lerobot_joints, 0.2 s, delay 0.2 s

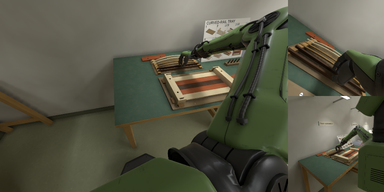R joints -50 127 72 9 135, 603 -546 58, 17 -3 -99, 97 -19 17, 14, tips 15 32 124, 23 61 125, 6 61 125, -10 40 66. Torso joints 594. Base. Head -23 52. Camera 120 -30 482, 57 -24 -78, -39 -92 0
{"j1.pos": -49.8, "j2.pos": 127.0, "j3.pos": 71.6, "j4.pos": 8.5, "j5.pos": 134.9, "grip.pos": 14, "thumb_x.pos": 14.9, "thumb_y.pos": 32.4, "thumb_z.pos": 124.3, "index_x.pos": 23.5, "index_y.pos": 61.4, "index_z.pos": 125.2, "middle_x.pos": 6.3, "middle_y.pos": 61.1, "middle_z.pos": 124.9, "ring_x.pos": -10.0, "ring_y.pos": 40.4, "ring_z.pos": 65.9, "t1.pos": 593.5, "forward.pos": 0.0, "left.pos": 0.0, "turn_left.pos": 0.0, "pan.pos": -22.9, "tilt.pos": 51.5}

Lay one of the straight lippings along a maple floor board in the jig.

{"j1.pos": -49.3, "j2.pos": 126.9, "j3.pos": 71.5, "j4.pos": 9.0, "j5.pos": 134.9, "grip.pos": 15, "thumb_x.pos": 14.8, "thumb_y.pos": 32.7, "thumb_z.pos": 124.5, "index_x.pos": 23.5, "index_y.pos": 61.5, "index_z.pos": 125.2, "middle_x.pos": 6.3, "middle_y.pos": 60.5, "middle_z.pos": 124.9, "ring_x.pos": -9.7, "ring_y.pos": 39.6, "ring_z.pos": 65.2, "t1.pos": 573.5, "forward.pos": 0.0, "left.pos": 0.0, "turn_left.pos": 0.0, "pan.pos": -22.9, "tilt.pos": 51.5}
